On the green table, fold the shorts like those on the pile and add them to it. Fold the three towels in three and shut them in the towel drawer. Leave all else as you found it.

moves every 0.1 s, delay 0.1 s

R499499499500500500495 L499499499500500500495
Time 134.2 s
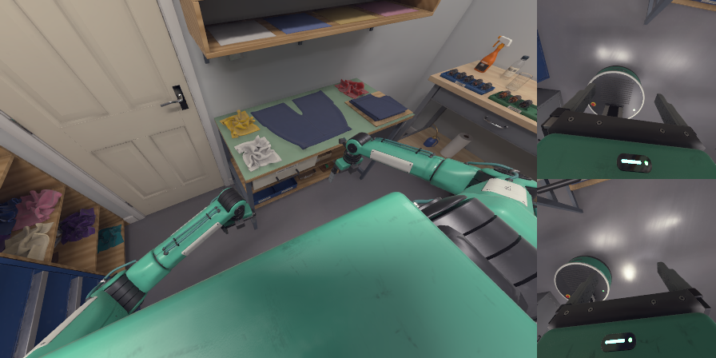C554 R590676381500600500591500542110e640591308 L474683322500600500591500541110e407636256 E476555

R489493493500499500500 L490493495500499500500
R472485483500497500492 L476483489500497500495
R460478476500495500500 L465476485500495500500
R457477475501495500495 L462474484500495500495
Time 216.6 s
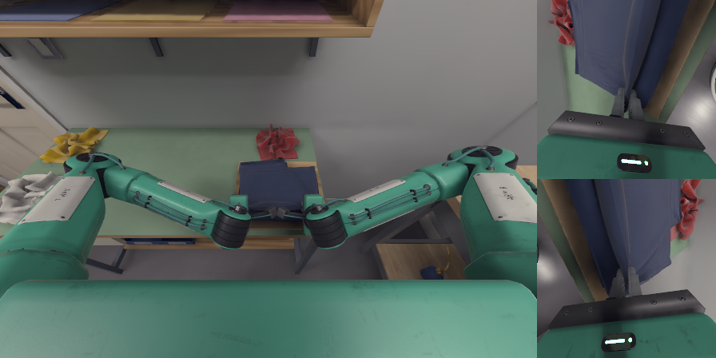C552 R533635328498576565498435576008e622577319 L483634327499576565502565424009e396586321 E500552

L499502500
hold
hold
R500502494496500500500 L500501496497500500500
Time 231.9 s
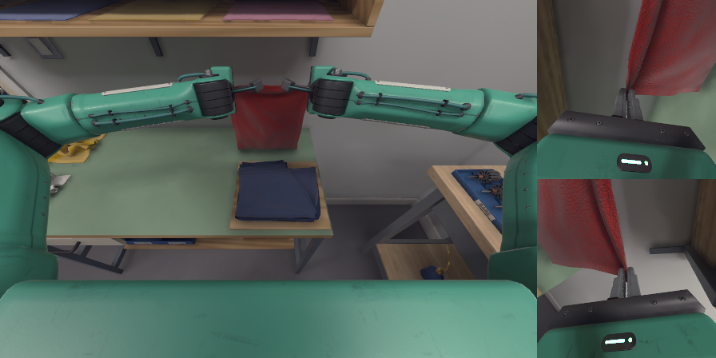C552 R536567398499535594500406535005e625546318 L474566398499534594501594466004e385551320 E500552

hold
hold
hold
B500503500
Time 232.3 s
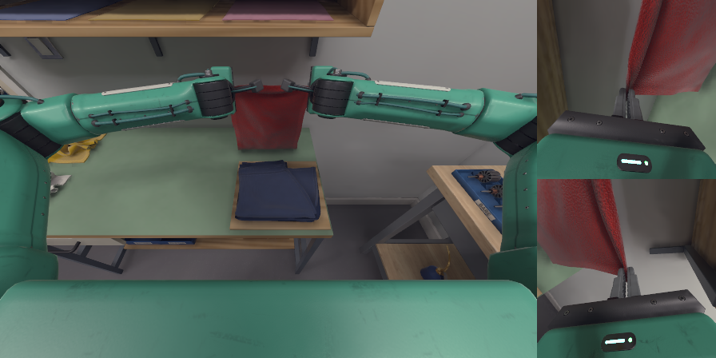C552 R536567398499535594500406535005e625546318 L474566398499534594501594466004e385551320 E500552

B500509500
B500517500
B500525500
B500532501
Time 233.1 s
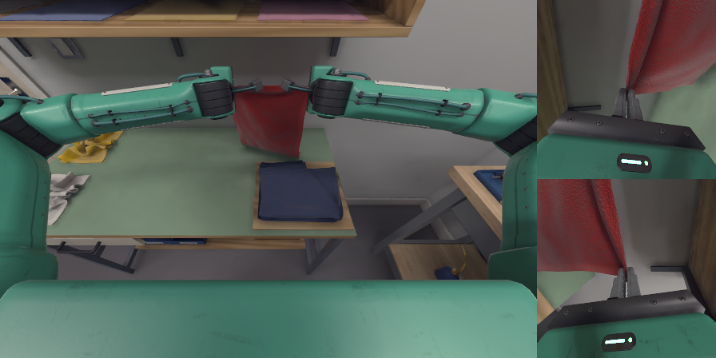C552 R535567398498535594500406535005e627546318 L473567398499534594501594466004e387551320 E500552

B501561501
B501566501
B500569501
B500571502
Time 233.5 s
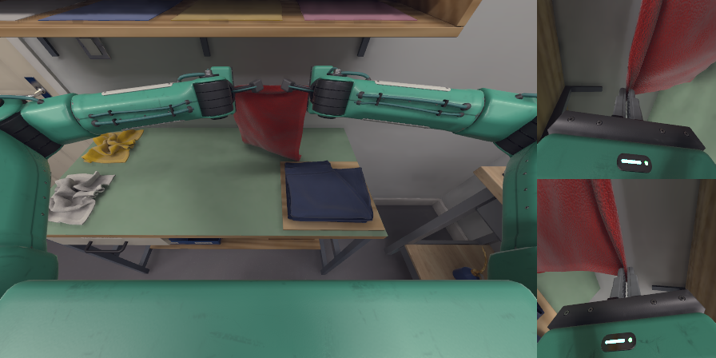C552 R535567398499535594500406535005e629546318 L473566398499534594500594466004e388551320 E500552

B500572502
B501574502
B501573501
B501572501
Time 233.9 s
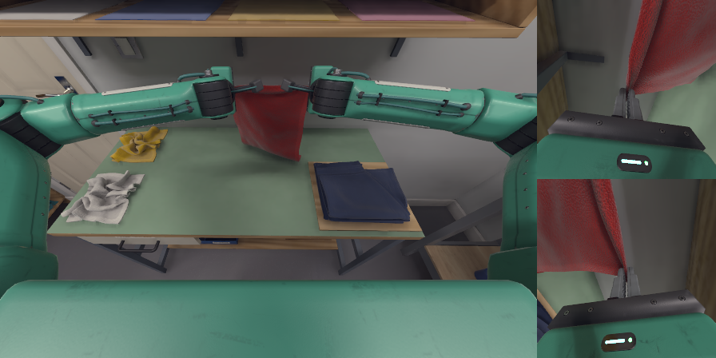C552 R536566398499535594500406535005e629546318 L474566398499534594501594466004e389551320 E500552

B500570501
L501498498 B500567502
B500562502
B501557501
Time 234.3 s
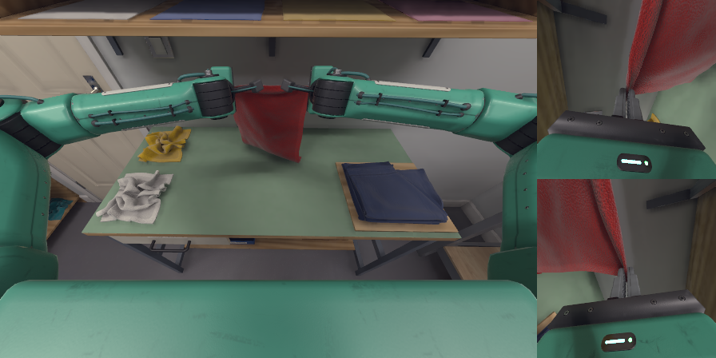C552 R536566398499535594499406535005e629546318 L474566398499534594501594466004e389551320 E500552

B501552501
B500546501
R502499499501500500500 B500540501
B500533501
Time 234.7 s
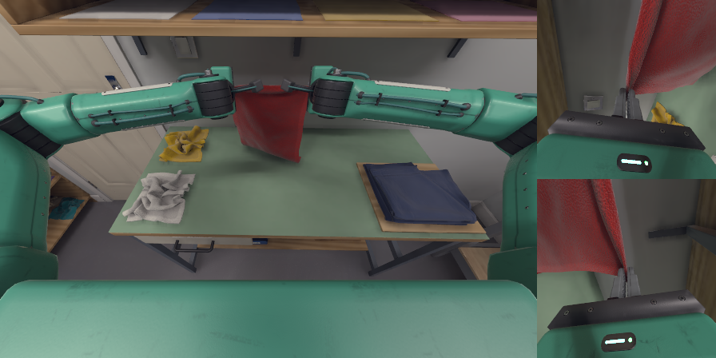C552 R536567398499535594499406535005e628546318 L474567398499534594501594466004e388551320 E500552

B500525500
R502500499 B500518500
B501510500
hold
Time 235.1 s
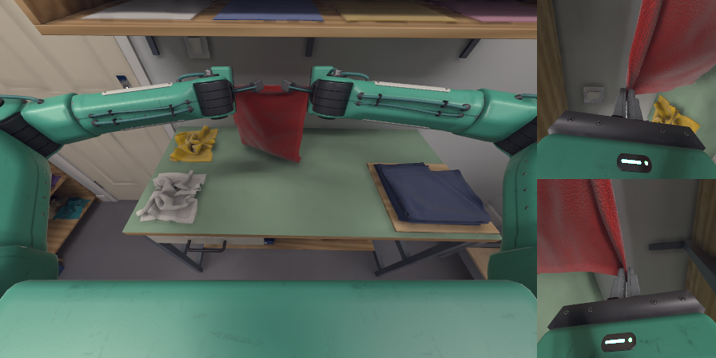C552 R536567398499534594499406534005e627547318 L474566398499534594501594466004e386551320 E500552

hold
hold
hold
hold
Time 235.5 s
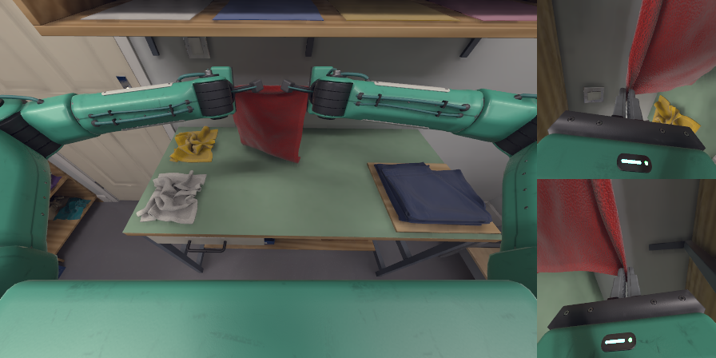C552 R535567398499534594500406534005e625547318 L474566398499534594500594466004e384551320 E500552

hold
hold
hold
hold
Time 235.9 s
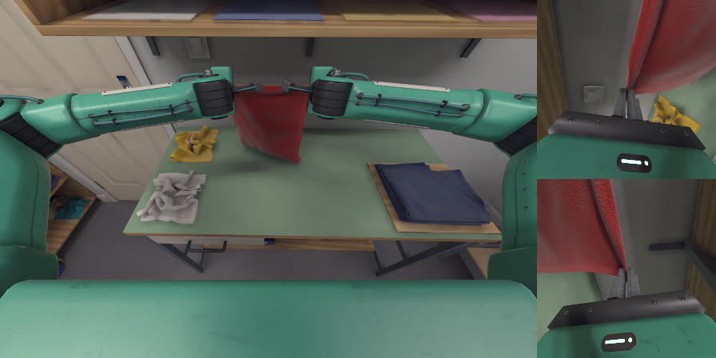C552 R535567398499534594499406534005e625547318 L474566398499534594501594466004e385551320 E500552

hold
hold
hold
hold
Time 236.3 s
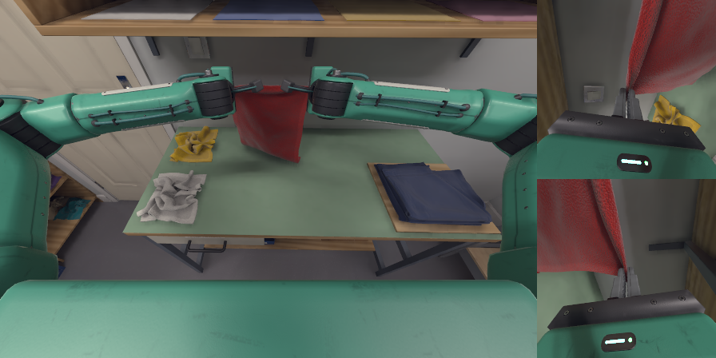C552 R535567398499534594499406534005e625547318 L474566398499534594501594466004e385551320 E500552

hold
hold
R500504485496500500500 L500504487497500500500
R501508470492501500500 L501508474493500500500
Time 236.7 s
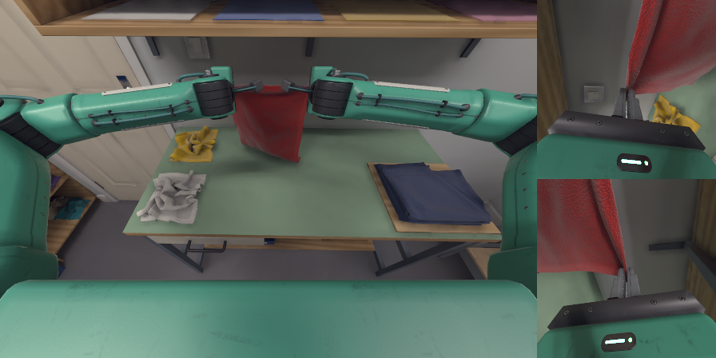C552 R536567397499535594499406535005e625547318 L474567397499535594501594465004e385551320 E500552

R501510464491501500500 L502510468491501500500
R501510465491501500500 L501511469491501500500
R501512467491501500500e504497497 L501512471491500500500
R500513467490501500500 L501513471490500500500e499497499
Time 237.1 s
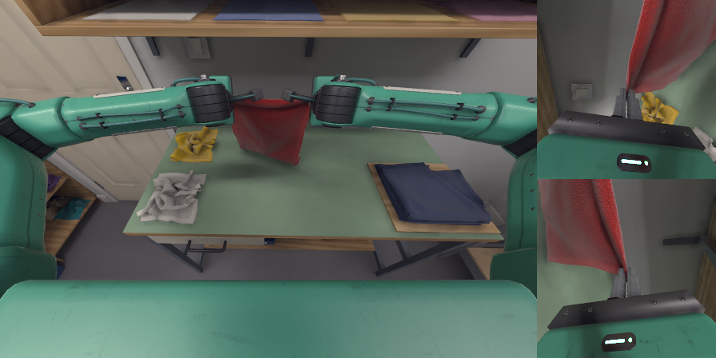C552 R536572383500547588500412547005e627547317 L474572385500546589500589454004e383551319 E500552

R500513468490500500500 L501513470490501500500
R500513468491500500500 L500513470490501500500
R499514468491501500500 L500514470490500500500
R499514468490501500500 L499515470490500500500
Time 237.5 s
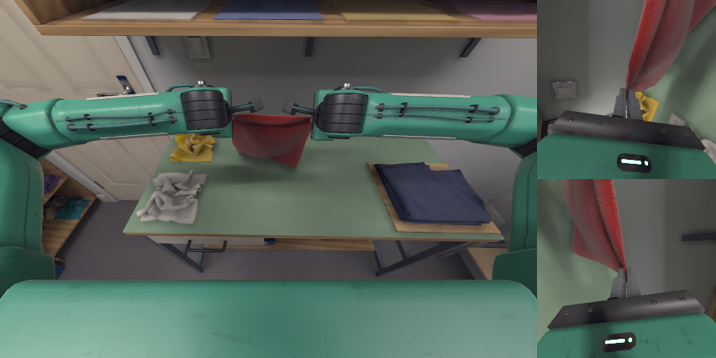C552 R536577370500558581500419558005e629546316 L474577372501558581500581442004e382551318 E500552

R499515469489501500500 L499515470489500500500
R498516469488500500500 L499515470488500501500
R498517468488500500500e497501502 L499516469488500501500
R499517469488500500500e499502501 L499517470488500500500
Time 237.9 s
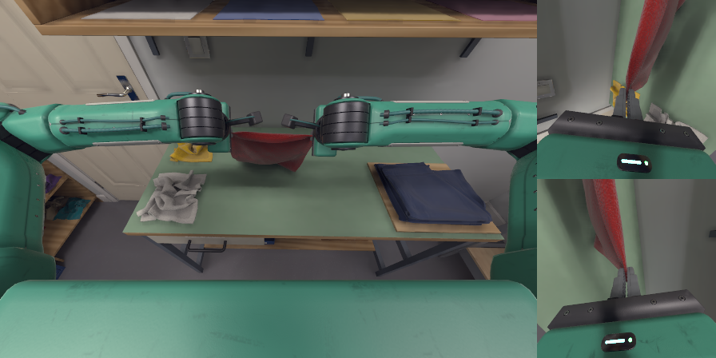C552 R536584356500571571501429571005e628547316 L474584360500570571499571430004e381552318 E500552

R498517470488500500500e499505502 L498518470488500500500
R498518470488500500500e498506502 L498519469487500500500
R498517472488500500500 L498517470488500500500
R499519471488500500500 L499518471488500500500
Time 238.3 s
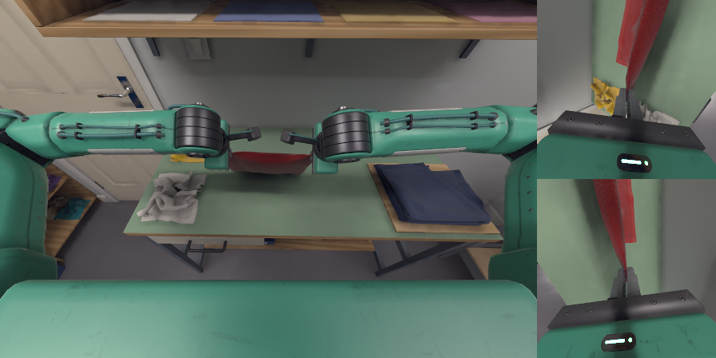C552 R535593344500582558501442582005e628549317 L473593347500582558500558418004e381555317 E500552

R499518472488500500500 L499518473488500500500
R499518474488500500500 L499518474488500500500e500506499
R498519474488500500500 L499519474487500500500
R498518475488500500500 L499519475487500500500
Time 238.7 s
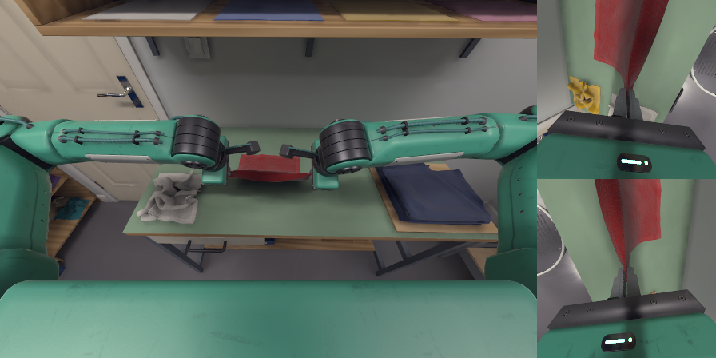C552 R535600333501590543501457590005e627552318 L473600336500590543500543410004e380558317 E500552

R499519475488500501500 L499519475488501500500
R499518477488500501500 L499517477489501501500
R500511486492500500500 L500511485493500501500
R500503495 L500503495497500500500
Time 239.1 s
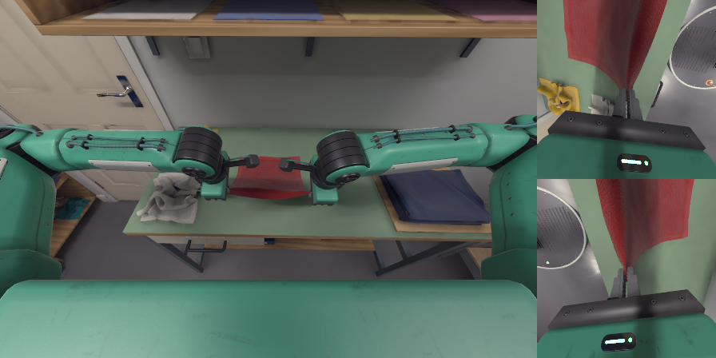C552 R534608323500596527501473596005e627557318 L473608327500596528499528404004e380562316 E500552

hold
hold
hold
hold
L500499499499500500500
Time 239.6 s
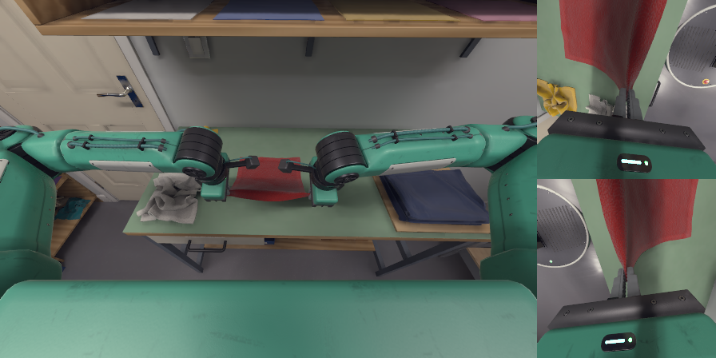C552 R534609323500597526501474597005e626558318 L473608326500596526499526404004e380563316 E500552

hold
L500500499
R500508501497500500500 L500510499497500500500
R500519503494500500500 L500522499494500500500
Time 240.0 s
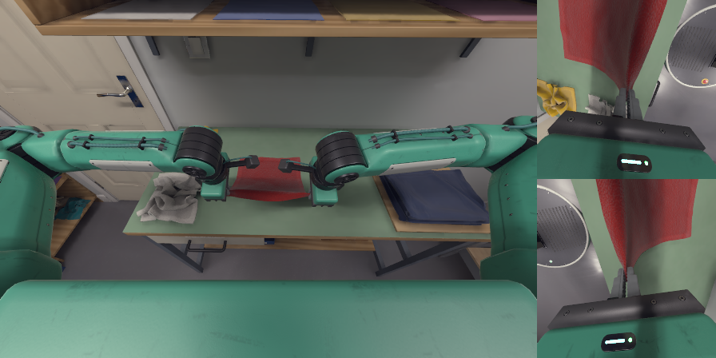C552 R534609323500597526501474597005e626558318 L473609326501597525499525403004e380563316 E500552

R500524505493500500500e501511498 L500527501493500500500
R500523507492500500500 L499526503492500500500
R500520509492500501500 L499523504492500500500
R500519510492500500500 L500521504492500500500
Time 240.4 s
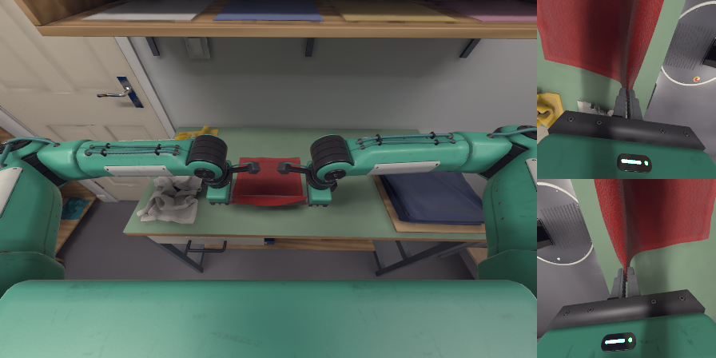C552 R534619326500599514501486599005e627562317 L472620327500599515499515401004e380569315 E500552

R500516512491500500500 L500517507491500500500
R500514514490500500500 L500514510489500500500
R501512517489500501500 L501511514488500500500
R501511519488500501500 L501509516488500500500
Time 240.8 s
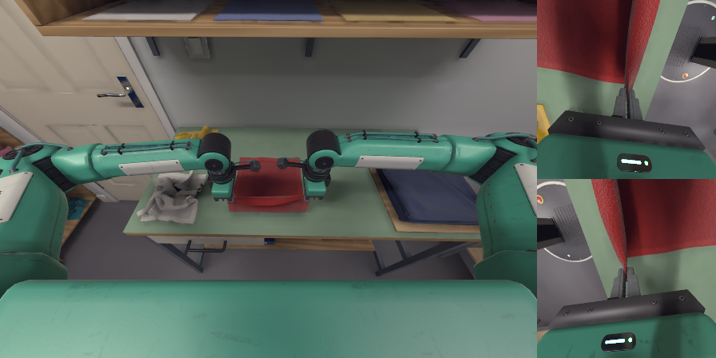C552 R534626332500600501501499600005e626567317 L472628331500600500499500400004e380573315 E500552

R501511521488500500500 L501510518489500500500
R500511521489500500500 L500511519489500500500
R500512521489500500500 L500512518488500500500
R501515520489500500500 L500513518488500500500
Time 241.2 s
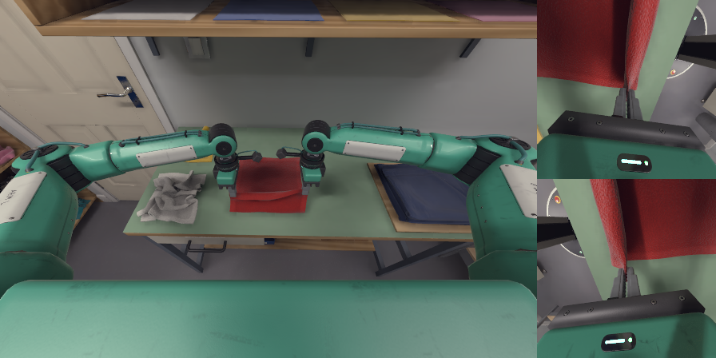C552 R534631341500599483501517599005e623570319 L473633339500599483499483401004e384575317 E500552

R501517521489500500500 L501515518489500500500e516506509
R500518521489500500500 L501516517489499501500
R500519521488500500500 L500517517488499501500
R501520520489500500500e477510510 L500518517488500500500
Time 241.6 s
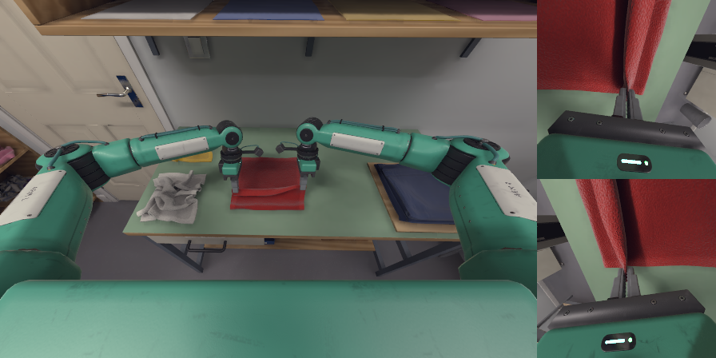C552 R534639350500594466500534594005e616574322 L473639347500594466500466406004e390578320 E500552

R500514513493500500500 L500512511493500500500
R500505504 L500504504498500500500
R500499499
hold
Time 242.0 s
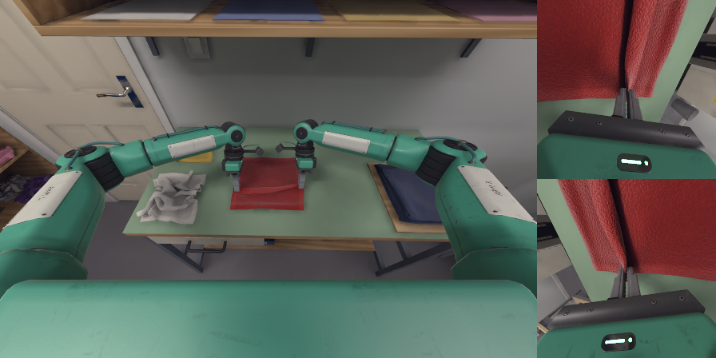C552 R535644355500591458500542591005e610577325 L473644351500591458500458409004e396581322 E500552

hold
hold
hold
R500499500
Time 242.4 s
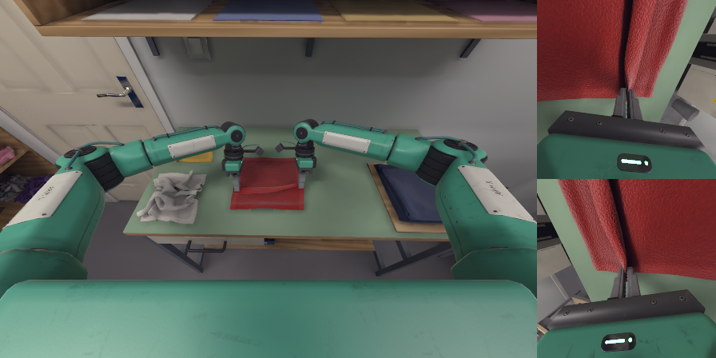C552 R535644355500591458500542591005e610577325 L473644352500591458500458409004e396581322 E500552

hold
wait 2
R500500499503500500500 L500500500503500500510
R499501500506500500510 L501501500506500500511
R500501500508500500500 L501501500508500500500
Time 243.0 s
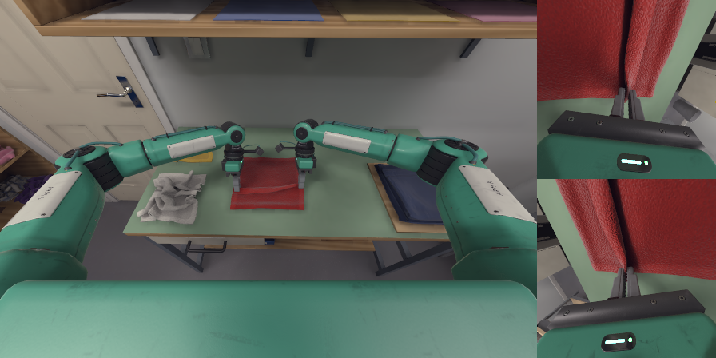C552 R534644355500592461500539592005e610577325 L473644352500592461500461408015e396581322 E500552

R500501500508500500509 L500501501508500500507
R500501501508500500500 L500501501508500500500
R500501501508500500500 L500501502508500500500
R501501503508500500500 L500501504508500500500
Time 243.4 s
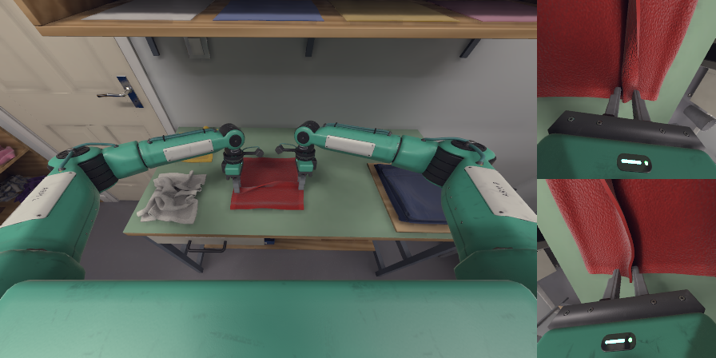C552 R534645356500596472500528596022e613576324 L473645353500596472500472404022e393581321 E500552

R501501504508500500500 L500500506508500500500
R500500507509500500500 L500500509509500500500
R499500509509499500500 L500500512509500500500
R500500512509500500500 L499500515509500500500
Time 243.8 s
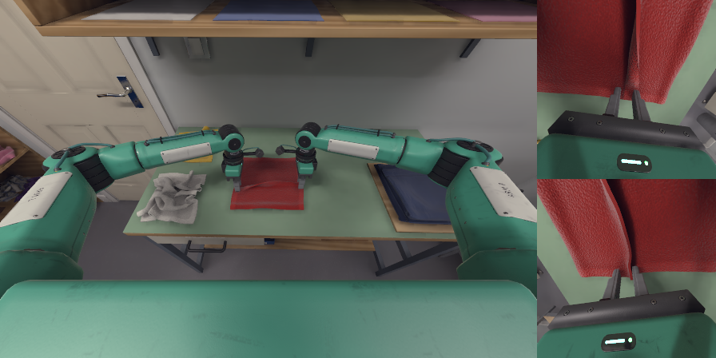C552 R534646359500599484500516599022e615576323 L473645356500599484500484401022e392580320 E500552

R500500513509500500500 L500500517509500500500
R500499514509500500500 L500500518509500500500
R500498514508500500503e499495502 L500500517509500500503
R500494514505500500500 L499494516e502494503
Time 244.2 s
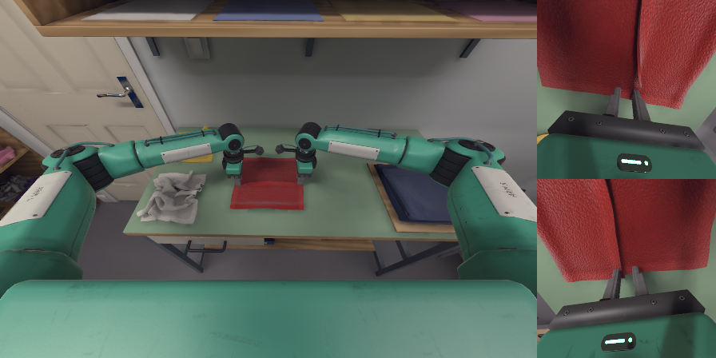C552 R534646365500600497500503600022e615575323 L473646364500600496500496400023e392579321 E500552

R500487514503500500504 L500487515502500500503
R499479515 L501479515
R499476515500500500500 L501476514
R500483509 L500483508
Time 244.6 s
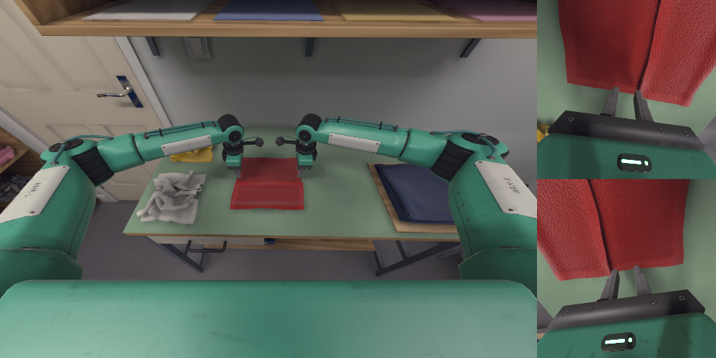C552 R534640372500600500500500600027e614571324 L473639371500600500500500400028e393576322 E500552

R500494502
R500498499 L500498499
hold
hold
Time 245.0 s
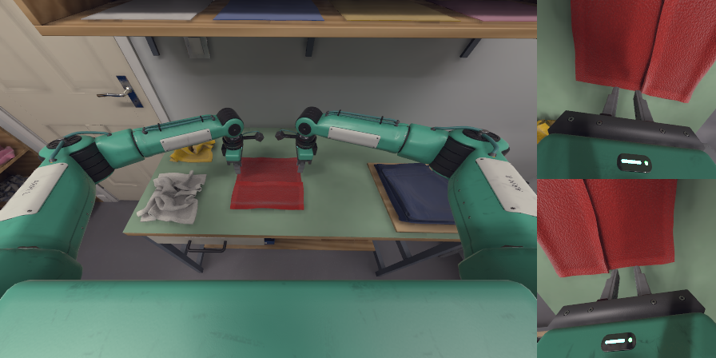C552 R534637373500600500500500600027e613570325 L473637372500600500500500400028e394574323 E500552

hold
hold
hold
R500499498
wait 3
R501500511498500500500 L500500511499500500500
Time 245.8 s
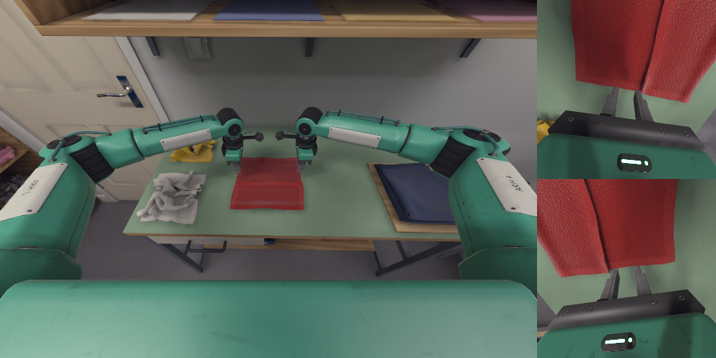C552 R534637373500600500500500600027e614570325 L473637372500600500500500400028e394574323 E500552

R501501522497500500503 L500501522497500500503
R501502527496500500500 L501502528496500500500
R501502526496500500500 L501502527496500500500
R500501526496500500500 L500501526496500500500
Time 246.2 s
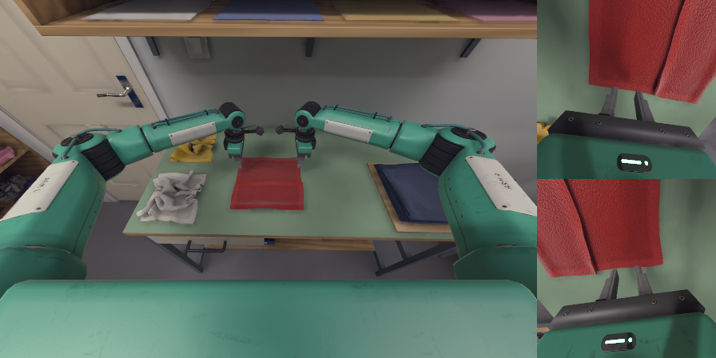C552 R535638382500600495500505600030e609570327 L473638381500600495500495400031e399574325 E500552

R500501526497500500500 L500501526496500500500
R501501526497500500500e472499511 L500501527497500500500e527496511
R501501525497500500503 L501501525497500500503
R500499515498500500500 L500500515
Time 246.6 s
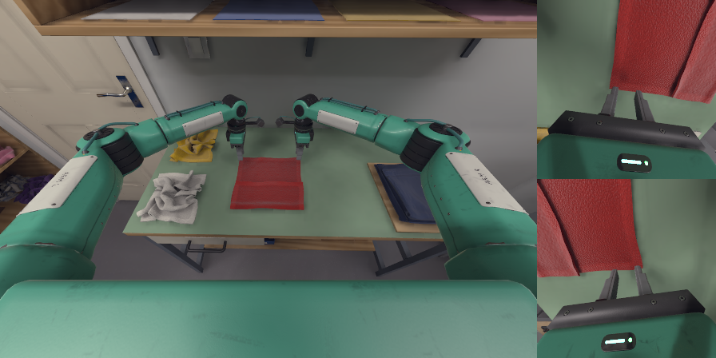C552 R535639394500599489500511599032e599571331 L473638393500599489500489401031e409574330 E500552

R500499504
hold
hold
R500499499
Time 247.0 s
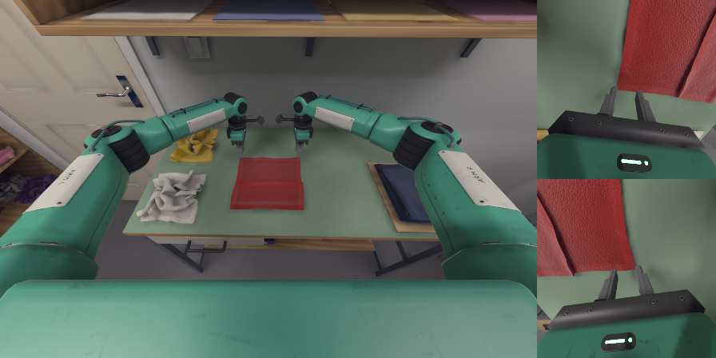C552 R535639396500599488500512599033e595570332 L473639396500599488500488401034e413573331 E500552

hold
hold
hold
hold
hold
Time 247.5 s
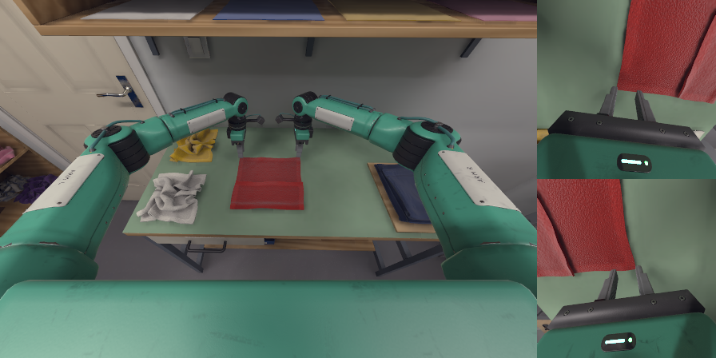C552 R535639396500599488500512599033e595570332 L473639396500599488500488401034e413573331 E500552

hold
L500499498
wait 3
R500512500 L500511501
R500523502 L500523503
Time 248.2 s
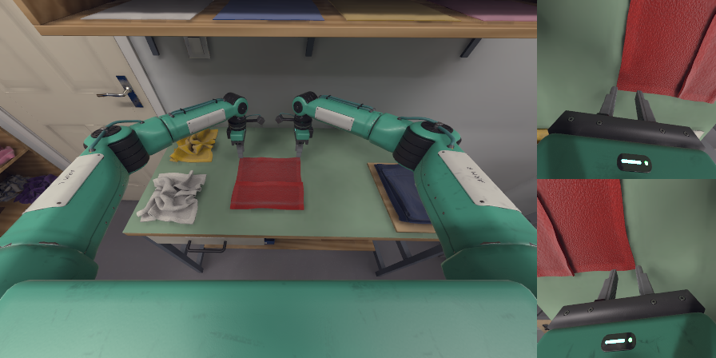C552 R535639396500599488500512599033e595570332 L473639395500599488500488401034e413573331 E500552

R500521501 L500522502
R500512500 L500512501
R501507499 L500506499
R500506498501500500495 L500506498500500500495
